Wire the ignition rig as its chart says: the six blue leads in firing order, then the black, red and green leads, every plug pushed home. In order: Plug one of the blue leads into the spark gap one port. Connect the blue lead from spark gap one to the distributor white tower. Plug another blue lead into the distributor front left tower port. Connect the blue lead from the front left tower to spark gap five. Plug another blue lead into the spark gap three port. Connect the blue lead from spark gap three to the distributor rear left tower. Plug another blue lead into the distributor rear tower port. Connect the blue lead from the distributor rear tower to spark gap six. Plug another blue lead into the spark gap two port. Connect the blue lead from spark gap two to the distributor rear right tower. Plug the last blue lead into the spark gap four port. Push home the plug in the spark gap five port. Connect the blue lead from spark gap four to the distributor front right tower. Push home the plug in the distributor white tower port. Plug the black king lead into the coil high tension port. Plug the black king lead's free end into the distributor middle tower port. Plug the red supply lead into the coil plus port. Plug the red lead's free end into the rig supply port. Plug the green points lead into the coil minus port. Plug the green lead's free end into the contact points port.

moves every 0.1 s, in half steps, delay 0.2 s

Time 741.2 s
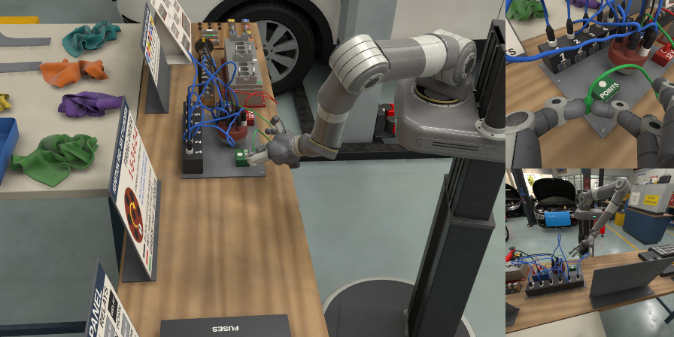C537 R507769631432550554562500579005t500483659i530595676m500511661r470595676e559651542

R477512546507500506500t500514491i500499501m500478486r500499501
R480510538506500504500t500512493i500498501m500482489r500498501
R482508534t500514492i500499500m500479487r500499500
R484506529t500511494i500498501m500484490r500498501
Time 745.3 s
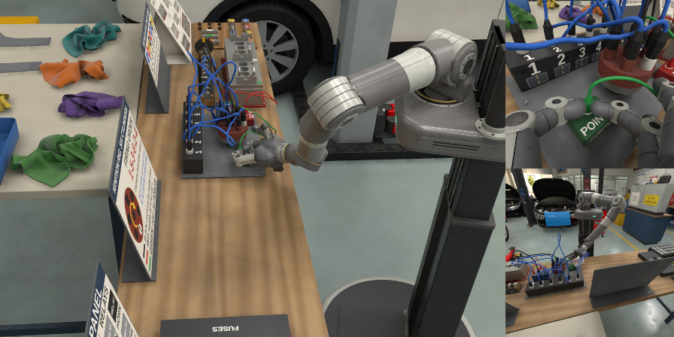C537 R497781648428538558561496579004t500483659i530594676m500511661r470594677e551676548

Rt500516490i500502500m500475483r500502499
Rt500508494i500511494m500487490r500512494
Rt500496498i500522488m500504497r500524486
Rt500490501i500522486m500513499r500520488
Rt500488501i500516489m500515499r500516489
Rt500491500i500508493m500512501r500510492
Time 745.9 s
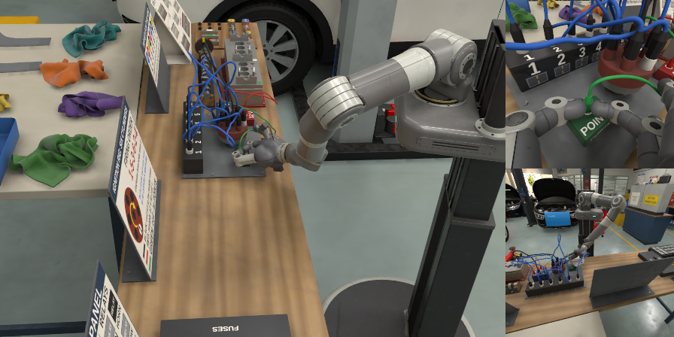C537 R497781649428538558561496579005t500483658i530604672m500511660r470605672e551676548

Rt500496499i500510491r500508493
Ri500511490m500501501
hold
Ri500505496r500504496
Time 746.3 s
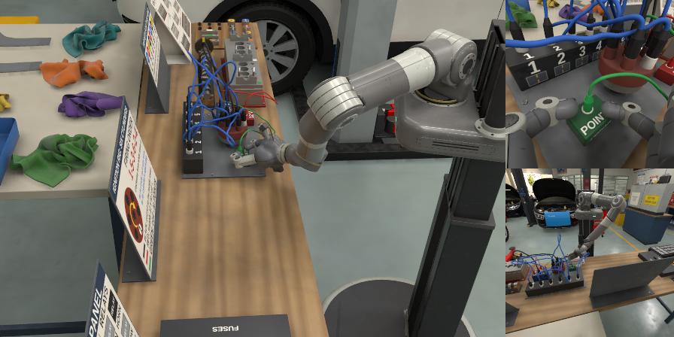C537 R497781648428538558561496579029t500473658i530617663m500525660r470622659e551676548

Ri500505496
hold
R502498499i500501499
R505496498i500501499
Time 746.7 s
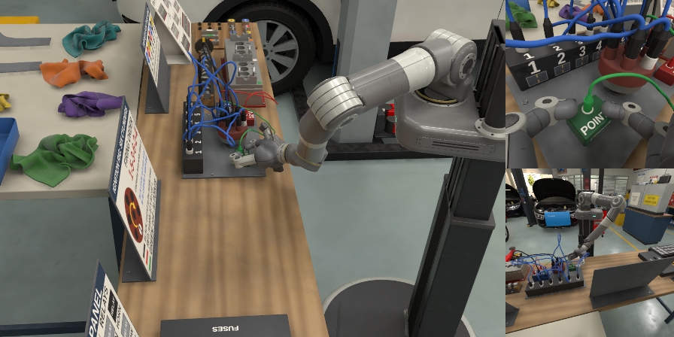C537 R497781648428538558561496579029t500473657i530624658m500525660r470622660e551676548

R510490493
R518484486
R526478480
R531472475496500500500
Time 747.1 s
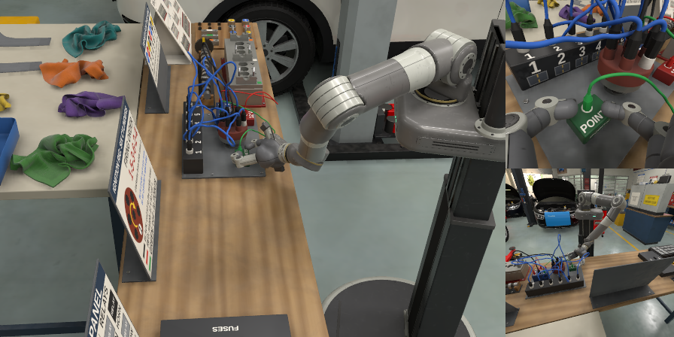C537 R499780648428538558561496579029t500473658i530624658m500525660r470622660e551675548

R532464475492500497500
R534460474491500495500
R536456473491500495500
R537454470491500495500e526426489
